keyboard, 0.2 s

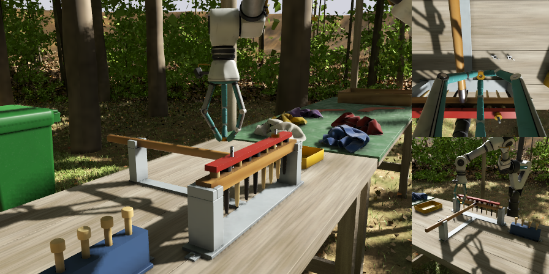R 47 208 957, 1 100 -1, 90 0 44, 17, tips 0 -14 199, 13 8 199, -12 7 200. Base. Camera 369, 0 21 98, 100 1 0

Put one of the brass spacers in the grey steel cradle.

> f31 w44 x15
